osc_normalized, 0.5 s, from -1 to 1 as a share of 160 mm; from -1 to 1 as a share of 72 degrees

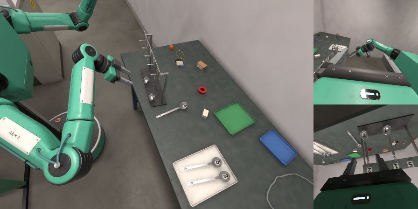R 592 -238 262, 71 -9 -70, 13 99 1, 60. L 574 72 500, -20 -98 -7, -97 20 11, 110. Base. Camera 501 -713 773, 27 47 -84, 92 -38 8

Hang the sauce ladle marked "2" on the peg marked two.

done
